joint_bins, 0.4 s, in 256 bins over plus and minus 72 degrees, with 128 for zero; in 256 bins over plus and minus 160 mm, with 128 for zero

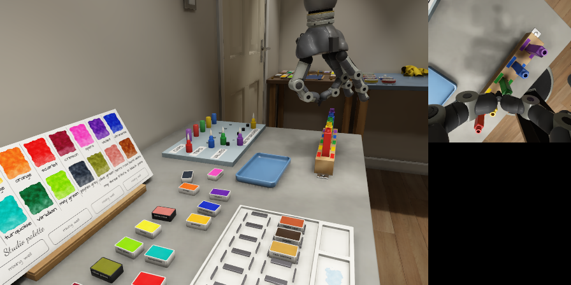R joints -69 29 -42 132 18 38 102, 392 172 145, -1 -10 -99, -28 -95 10, 3, tips 0 -15 158, 30 101 174, 0 11 160, -30 101 173. Torso joints 829. Base. Camera -135 738 302, 84 -42 -34, -46 -89 -4

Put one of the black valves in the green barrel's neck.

129 126 130 135 133 121 126 0 128 128 128 128 128 128 128 128 128 128 128 128 128 128 128 128
